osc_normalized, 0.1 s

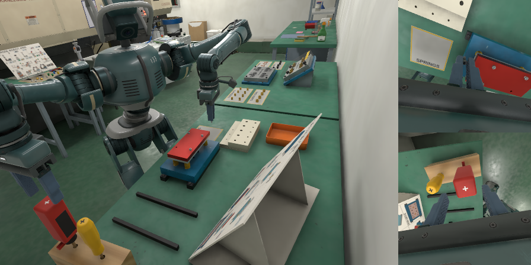R 493 -444 252, 0 1 -100, -88 -48 0, 62. L 378 126 154, -1 0 -100, 50 -86 -1, 8. Base. Camera 963 -400 565, -67 53 -52, 65 75 -9

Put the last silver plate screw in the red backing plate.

[0.000, 0.000, 0.000, 0.000, 0.000, 0.000, -0.13, 0.007, -0.145, 0.019, 0.000, 0.000, 0.000, 0.89, 0.000, 0.000, 0.000]
